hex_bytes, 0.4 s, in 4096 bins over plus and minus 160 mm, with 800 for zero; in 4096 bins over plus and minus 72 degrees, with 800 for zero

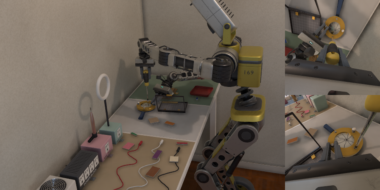R 0 910 1844, -61 50 -62, -72 -1 70, 13. L -36 761 1901, -1 100 0, -97 -1 25, 33. Base. Camera 949, -3 42 91, 100 8 0

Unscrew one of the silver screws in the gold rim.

800800800800800800FFE7FD7FE7A6801801814FFF800800800
